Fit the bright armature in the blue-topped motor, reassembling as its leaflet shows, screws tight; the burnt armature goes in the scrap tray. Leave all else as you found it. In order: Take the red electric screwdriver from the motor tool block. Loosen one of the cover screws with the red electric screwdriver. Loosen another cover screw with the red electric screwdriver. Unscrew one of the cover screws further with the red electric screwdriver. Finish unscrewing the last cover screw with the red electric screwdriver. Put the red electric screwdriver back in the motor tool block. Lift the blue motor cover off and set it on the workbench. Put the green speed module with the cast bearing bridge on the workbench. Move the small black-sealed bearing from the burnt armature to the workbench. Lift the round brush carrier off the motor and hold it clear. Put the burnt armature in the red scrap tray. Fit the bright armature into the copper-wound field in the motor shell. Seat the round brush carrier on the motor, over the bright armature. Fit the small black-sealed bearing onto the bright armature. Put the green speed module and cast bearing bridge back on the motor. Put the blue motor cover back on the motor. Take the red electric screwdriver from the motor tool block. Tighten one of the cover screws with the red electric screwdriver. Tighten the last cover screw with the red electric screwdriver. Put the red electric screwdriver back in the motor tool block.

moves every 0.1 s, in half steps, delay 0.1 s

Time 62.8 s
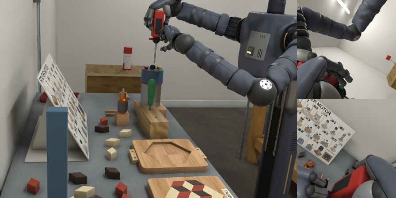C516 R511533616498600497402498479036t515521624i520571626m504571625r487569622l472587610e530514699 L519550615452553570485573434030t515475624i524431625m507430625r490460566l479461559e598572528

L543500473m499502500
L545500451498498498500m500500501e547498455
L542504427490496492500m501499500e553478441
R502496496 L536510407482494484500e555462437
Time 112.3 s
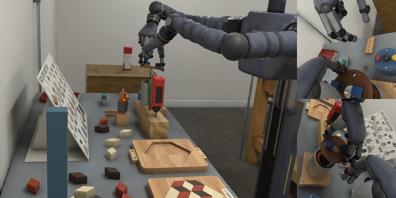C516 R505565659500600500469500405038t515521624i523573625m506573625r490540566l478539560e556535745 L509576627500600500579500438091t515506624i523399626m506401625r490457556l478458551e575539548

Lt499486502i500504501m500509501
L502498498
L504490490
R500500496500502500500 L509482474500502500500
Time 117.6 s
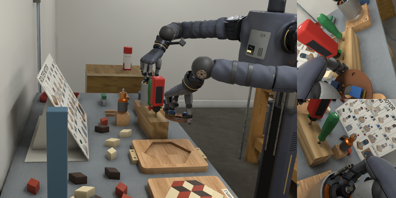C516 R509590626500600500435500424019t515527625i524561626m506562625r490540566l478539560e539544725 L533601540500600500560500420091t514506624i524399626m506400626r490457556l478458551e622555504

Rt501512497i499495498m500494498 Lt501487502
Rt501513497i499494498m499493498r500500497l501500497
Rt501515496i499493498m499492497r500500497l501500497
Rr500500497
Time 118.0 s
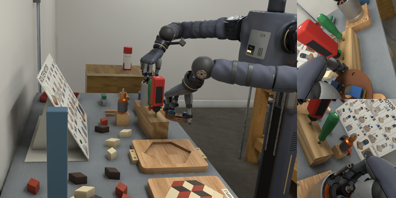C516 R509590626500600500436500424016t515529624i523560625m506561626r490540563l479539557e539544725 L533601540500600500560500420091t515506624i524399626m506401626r490457556l478458551e622555504

Ri499493497m500492496r500500497l500500498
Rt501516495r500501497l500500498
R500490500l500500498
R500474500t501517495i499493498r500501498l500501498
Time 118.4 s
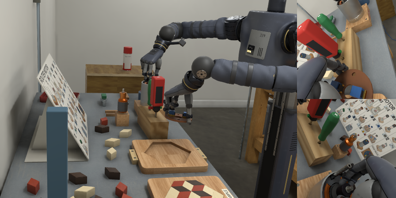C516 R509590626500600500436500424016t515529624i524560625m506561625r490540559l479539554e539544725 L533601540500600500560500420091t515506624i524399626m506401626r490457556l478458551e622555504

R500450500t501518494i498492497m500491496r500501498
R500428500t502520493i498491497m500489495
R502414500r499501499l500501499
R502412500m499489495r499501499
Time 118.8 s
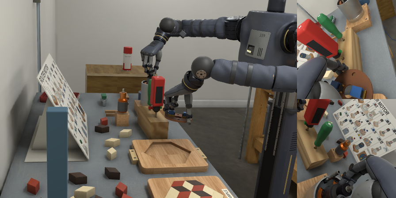C516 R509579627500600500435500424016t516530624i524560625m507561625r490541557l479540552e539541725 L533601540500600500560500420091t515506624i524399626m506401626r490457556l478458551e622555504

R500414500l500501499 L502500500
R500416500
R502416500e490464488
R502416500e492464486 L502498500
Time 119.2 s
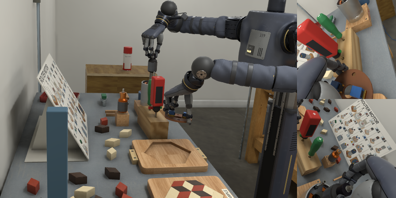C516 R509561627500600500436500424015t516530624i524560625m506561625r490542556l478541551e537535723 L533602540500600500560500420091t515506624i524399626m506401626r490457556l478458551e622555504

R500422500e492468486
R502432500e494470488
R502444500
R502460500
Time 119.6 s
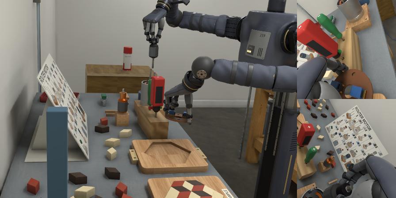C516 R509546627500600500436500424015t516530624i524560625m506561625r490542556l478541551e535528720 L533602540500600500560500420091t515506624i524399626m506401626r490457556l478458551e623555504

R500474500 Li499504501
hold
R502494500t500519494i498490497r500501500l500501500
R502496500
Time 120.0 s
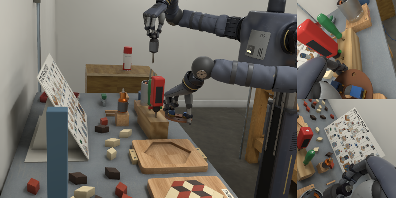C516 R509542627500600500436500424015t516530624i524560625m506561625r490542556l478541551e535526719 L533602540500600500560500420091t515506624i524399626m506401626r490457556l478458551e623555503

hold
B504500505
B516500519
B530501537
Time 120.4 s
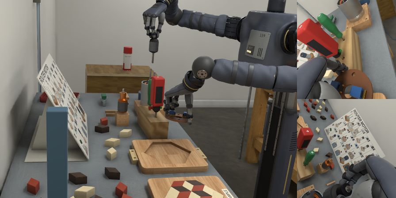C516 R509541625500600500436500423016t515530624i523560625m506561625r490543556l478542551e534526718 L533601539500600500561500421091t515506624i524399626m506401626r490457556l478458551e623555503

R492502490 L494506492 B539502550
L494508488 B540502550
B533501540
B519501522
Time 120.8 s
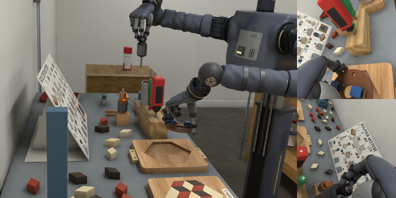C516 R495542596501600500448501415016t515530624i523560625m506561625r490543556l478542551e511526695 L533603515500600501571500430091t515506624i524399626m506401626r490457556l478458551e627555494

hold
L514488520
R520488520
hold
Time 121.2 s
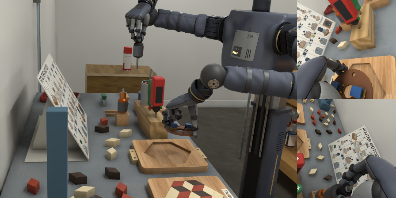C516 R494542593500600500450500414016t515530624i523560625m506561625r490543556l478542551e504525689 L533602512500600500573500432091t515506624i524399626m506401626r490457556l478458551e629554491

hold
hold
hold
hold
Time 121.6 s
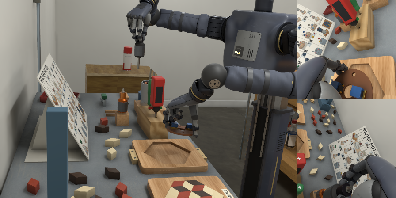C516 R494542592501600500450501413016t515530624i523560625m506561625r490543556l478542551e504526688 L533602511500600501573500432091t515506624i524399626m506401626r490457556l478458551e628555492

hold
R504494506
R484506508502498504500
R466518517504496506500
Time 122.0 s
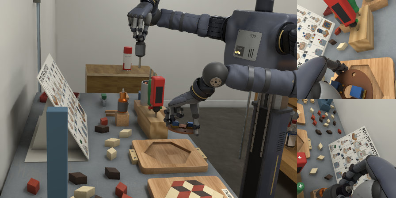C516 R495542594500600500450500413016t515530624i523560625m506561625r490543556l478542551e504526689 L534601513500600500573500432091t515506624i524399626m506401626r490457556l478458551e628555492

R451524533504494510500
R441528547504494514500
R437532551506492516500
R435532549506492516500
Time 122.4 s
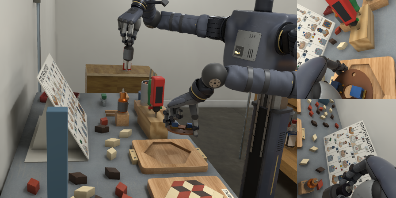C516 R484547600493600503453499412016t515530624i523560625m506561625r490543556l478542551e506529695 L533602512500600500573500432091t515506624i524399626m506401626r490457556l478458551e628555492

R433534545506492516500
R433534545506492518500
R435534547506492518500
R435532549506492516500 Lt499488502
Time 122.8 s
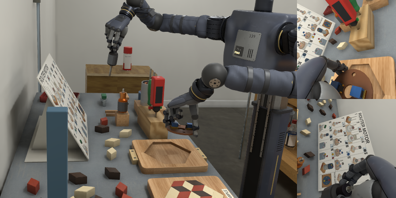C516 R467557612478597507460497408015t515530624i523560625m506561625r490543556l478542551e510533702 L533602512500600500573500432091t515506624i524399626m506401626r490457556l478458551e628555492

R435532549504492516500e515506526
R435534549504494516500e514504522
R435534547506494516500e512504518
R435534547506492518500t499520494m500489495
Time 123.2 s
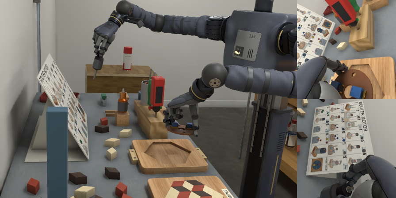C516 R453564621468595508465496407015t515530624i523560625m506560625r490543556l478542551e513535708 L534602512500600500573500432091t515506624i524399626m506401626r490457556l478458551e628555492

R433532549506492518500
R435534549506492516500
R435534547506492516500
R435534547506492518500
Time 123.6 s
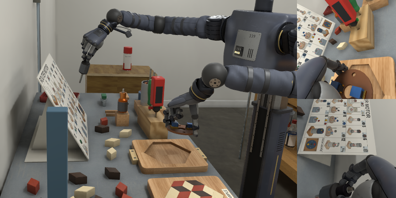C516 R436573633455589510472497404016t515530624i523560625m506561625r490543556l478542551e515537710 L534602512500600500573500432091t515506624i524399626m506401626r490457556l478458551e628555492

R435534547506492518500
R435534547506492516500
R435532547506492516500
R435532547506492518500
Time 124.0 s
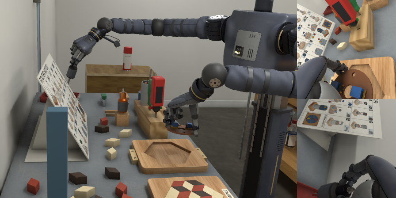C516 R420582644445583511478498402016t514530624i523560625m507561625r490543556l478542551e514541709 L534602512500600500573500432091t515506624i524399626m506401626r490457556l478458551e628555492

R443530543506494516500
R451524535504494514500
R463516525504496512500
R478510520504498508500t501520493
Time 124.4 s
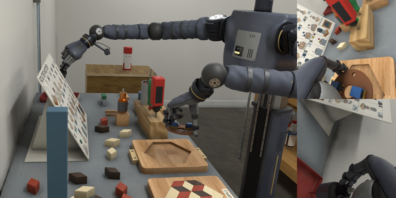C516 R407588652436576510483499402016t514530624i523560625m507561625r490543556l478542551e512545705 L533602512500600500573500432091t515506624i524399626m506401626r490457556l478458551e628555492

R490502510502498504500
hold
hold
hold
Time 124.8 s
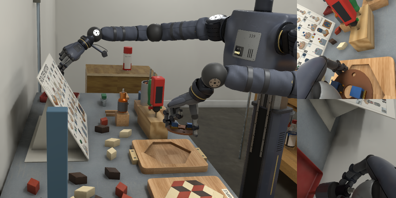C516 R405590654434575511484500401016t515530624i523560625m507561625r490543556l478542551e511547702 L533602512500600500573500432091t515506624i524399626m506401626r490457556l478458551e628555492

hold
Lt501488502
R504494498
R504492498
R504492500500500502500
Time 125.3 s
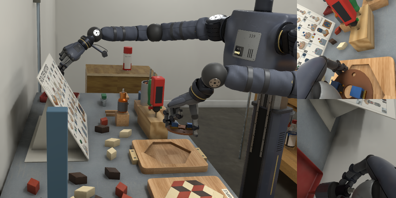C516 R405590654434574511484500401016t515530624i523560625m507561625r490543556l478542551e511547703 L533602512500600500573500432091t515506624i524399626m506401626r490457556l478458551e628555492

hold
R502496500
hold
R504504498
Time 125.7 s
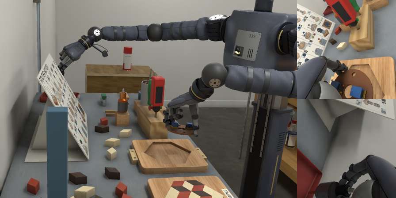C516 R405589654434574511484500401016t515530624i523560625m507561625r490543556l478542551e511547703 L533602512500600500573500432091t515506624i524399626m506401626r490457556l478458551e628555492

R506520498
R508536498e500508500
R510544496e500510500
R518542494e506510508
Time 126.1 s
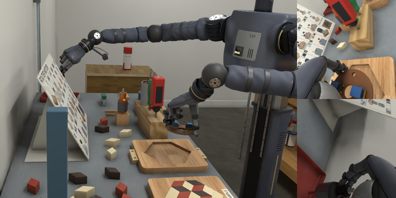C516 R405594654434574511484500401016t515530624i523560625m507561625r490543556l478542551e512548703 L534602512500600500573500432091t515506624i524399626m506401626r490457556l478458551e628555492

R534536493t502520494m499488494
R544530495
R544536497
R530544497
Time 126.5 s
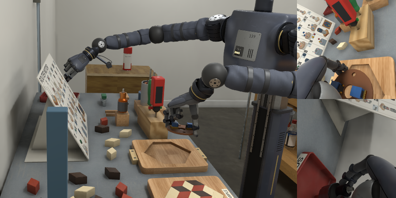C516 R410602652433574511484500401015t515530624i523560625m506560625r490543556l478542551e514549707 L534602512500600500573500432091t515506624i524399626m506401626r490457556l478458551e628555492

R514552496 Lt499488502i500504501
R502554500502500502500
R496550500502500506500 L500500500
R498542500500500508500t501521493m500491496
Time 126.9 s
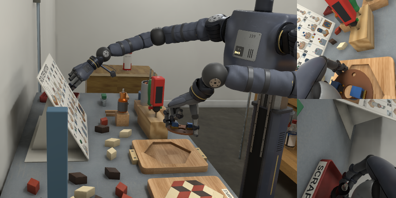C516 R416614652433573511484500401016t516529625i523561626m506559624r490543556l478542551e516553708 L534602512500600500573500432091t515506624i524400626m506401626r490457556l478458551e628555492

R504530500
R506520502
R502508502500500500500
hold
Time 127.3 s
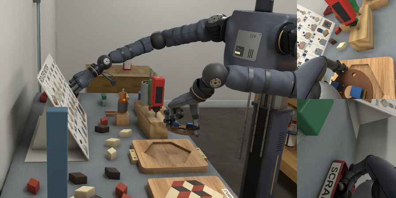C516 R416621652430571511484499401016t514529625i523561626m506560624r490543556l478542551e516557706 L534602512500600500573500432091t515506624i524400626m506401626r490457556l478458551e628555492

R500500500
hold
R502496500
hold
hold
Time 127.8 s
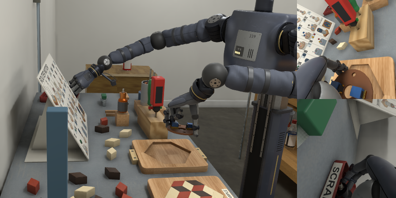C516 R416621652430570511484499401016t514529625i523561626m506560624r490543556l478542551e516557706 L534602512500600500573500432091t515506624i524400626m506401626r490457556l478458551e628555492

hold
R500500500t503519494i499490496m499491497
Rt501508498i499495499m500496499
Rt500499500i500501500m500501500
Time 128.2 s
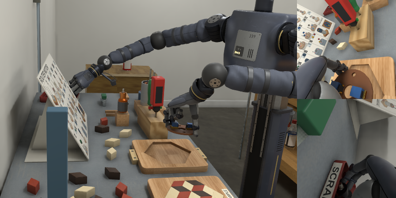C516 R416621652430570511484499401016t514529625i524561626m506560625r490543556l478542551e516557706 L534602512500600500573500432091t515506624i524400626m506401626r490457556l478458551e628555492

Rt500498500i499502500m500502500
Rt500497500i500502500m500504500
Rt500496500i500503500m500505500
Rt500492499i500510499m500510500r500498502l500499501
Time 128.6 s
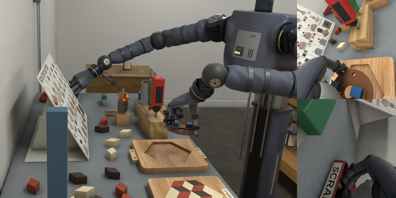C516 R416621652430570511484499401021t514527625i523564626m506562625r490543556l478542551e516557706 L534602512500600500573500432091t515506624i524400626m506401626r490457556l478458551e628555492

Rt500494500m500509501r500499504l501498505
Rm500507501l500499503
Ri500502500r500499506l501499505
Rt501500500r500499505l500500503
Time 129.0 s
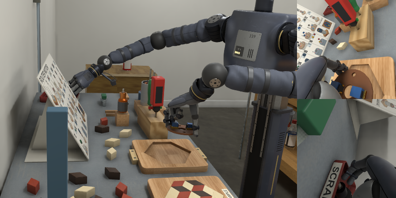C516 R416621652430570511484499401038t514520624i523573625m506572625r490541560l478540554e516557706 L534602512500600500573500432091t515506624i524400626m506401626r490457556l478458551e628555492

R500486500r500499505
R498466500r500500502l500500502
R500442500500502498500r500500501
R504422498498502492500r500500501
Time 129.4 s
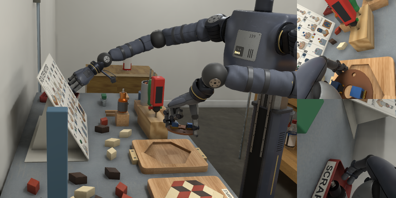C516 R415616652430571511484500401038t515520624i523574625m506573625r490540565l478540558e516555707 L534602512500600500573500432091t515506624i524400626m506401626r490457556l478458551e628555492

R508424498494508484500l501499501
R514444496491512474500
R518458496491514470500
R516462496489514468500
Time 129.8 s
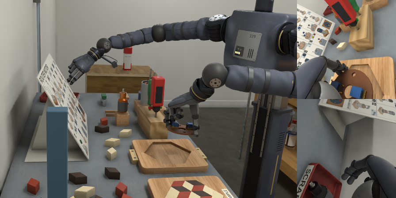C516 R418602651442581512477498403038t515520624i523574625m506573625r490540566l479539559e516548710 L534602512500600500573500432091t515506624i524400626m506401626r490457556l478458551e628555492

R516464498489514468500
R518464498489514468500
R518464498489516468500
R516466496489516468500
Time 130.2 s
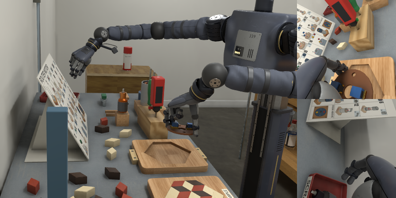C516 R423595651464593510465496406038t515520624i523574625m506573625r490540566l479539559e515545709 L534602512500600500573500432091t515506624i524400626m506401626r490457556l478458551e628555492

R516466496489514468500
R516468498491514470500
R514470500491512474500
R512474500492510478500
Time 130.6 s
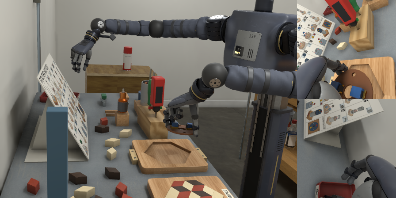C516 R427588650488599505455498411038t515520624i523574625m506573625r490540566l479539559e513542706 L534602512500600500573500432091t515506624i524400626m506401626r490457556l478458551e628555492

R510482498494508482500e492486490
R506488498496506488500
R504492500498502494500
hold
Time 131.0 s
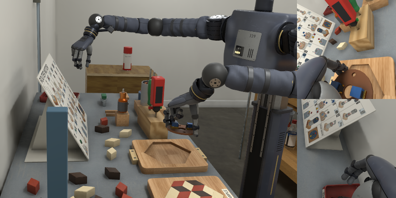C516 R430584650500600501450501413038t515520624i523574625m506573625r490540566l479539559e511540704 L534602512500600500573500432091t515506624i524400626m506401626r490457556l478458551e628555492

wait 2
R500500500
R500502500
hold
R500502500
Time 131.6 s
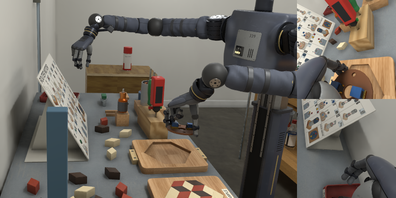C516 R430584650500600501450501413038t515520624i523574625m506573625r490540566l479539559e511540704 L534602512500600500573500432091t515506624i524400626m506401626r490457556l478458551e628555492

hold
hold
hold
Lt501487502 B494500493
B482500477
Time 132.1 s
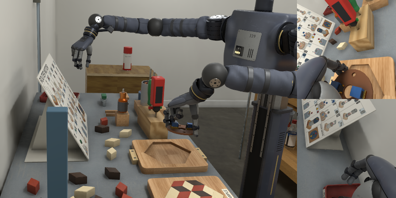C516 R430585650500600501450501413038t515520624i523574625m506573625r490540566l479539559e511540704 L534602512500600500573500432091t515506624i524400626m506401626r490457556l478458551e628555492

R504498510498502500500 L502496506 B469501464
B461501460
R512492512 L510490510 B462501462
B471500471
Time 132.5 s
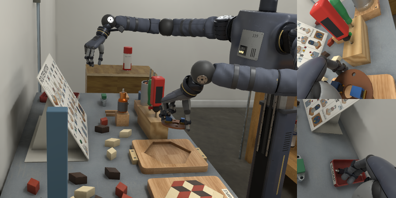C516 R443586679501600500440501420038t515520624i523574625m506573625r490540566l479539559e531540723 L530602530500600501565500424091t515506625i524399626m506401626r490457556l478458551e622555499

B485499489
R486508482 L490510486
hold
hold
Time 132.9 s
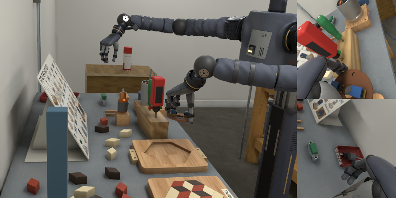C516 R455584692500600500436500423038t515520624i523574625m506573625r490540566l479539559e544540732 L534601539500600500561500421091t516506625i524399626m506401626r490457556l478458551e623555503

R506496508500500500500 Lt499488502
hold
hold
L498504496
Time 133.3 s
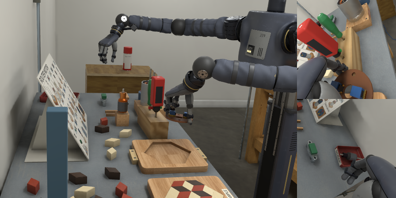C516 R454584693500600500436500423038t515520624i523574625m506573625r490540566l479539559e543540732 L534601539500600500561500420091t515506625i524399626m506401626r490457556l478458551e623555503

R498502496
hold
R502498502 B500500500
R506498486
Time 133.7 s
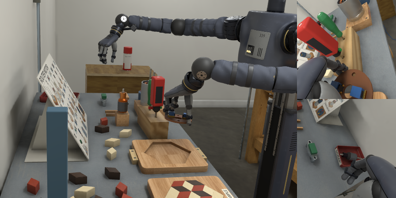C516 R454585692500600500436501423038t515520624i523574625m506573625r490540566l479539559e543540732 L533602539500600500560500420091t515506624i524400626m506401626r490457556l478458551e623555503

R511500462
R515500434
R522500410
R526500399
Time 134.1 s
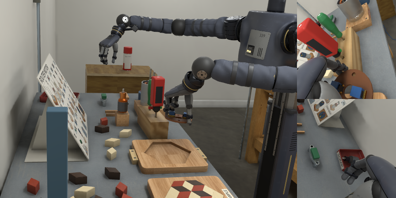C516 R456585687500600500436501424038t515520624i523574625m506573625r490540566l479539559e543540732 L533602539500600500560500420091t515506625i524400626m506401626r490457556l478458551e623555503

R528500395
R528500393e481498474
R528500393e477496467
R526498393e477502461
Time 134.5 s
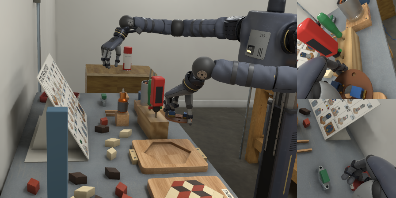C516 R461585665500600500436501423038t515520624i523574625m506573625r490540566l479539559e540541727 L533602539500600500560500420091t515506625i524400626m506401626r490457556l478458551e623555503

R528500393e473500455
R528500393
R526498395
R528498393
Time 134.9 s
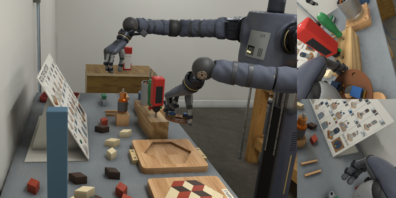C516 R468585638501600501436501423038t515520624i523574625m506573625r490540566l479539559e534541717 L533602539500600500560500420091t515506625i524400626m506401626r490457556l478458551e623555503

R528500393
R528500393
R528500395e480494426
R526500397498500502500
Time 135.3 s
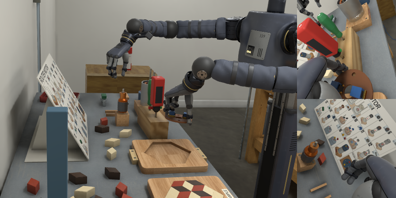C516 R474585614501600500436501423038t515520624i523574625m506573625r490540566l479539559e528542702 L533602539500600500560500420091t515506625i524400626m506401626r490457556l478458551e623555503

R526498403
R524500417
R518500430
R511504450
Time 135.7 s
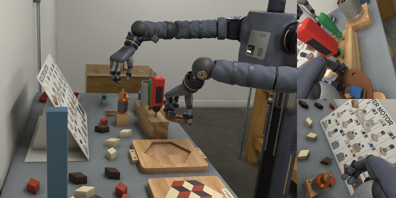C516 R479585595500600500436500423038t515520624i523574625m506573625r490540566l479539559e526542686 L533602539500600500560500420091t515506625i524400626m506401626r490457556l478458551e623555503

R509508470
R504508488
hold
hold
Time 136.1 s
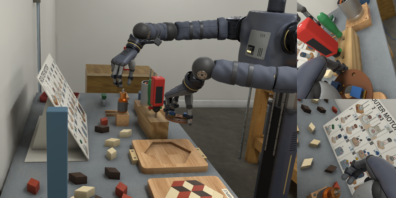C516 R481586585500600500436500423038t515520624i523574625m506573625r490540566l479539559e525542679 L533602539500600500560500420091t515506625i524400626m506401626r490457556l478458551e623555503

hold
R500514498
R500530498
R500542498
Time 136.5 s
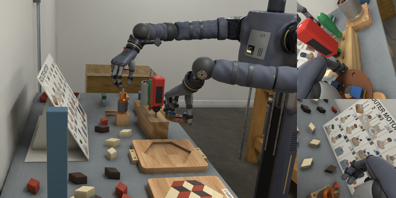C516 R481587585500600500436499423038t515520624i523574625m506573625r490540566l479539559e525543679 L533602539500600500560500420091t515506625i524400626m506401626r490457556l478458551e623555503

R500542500
R500534500e500508496
R500524500
R500510500500500500500
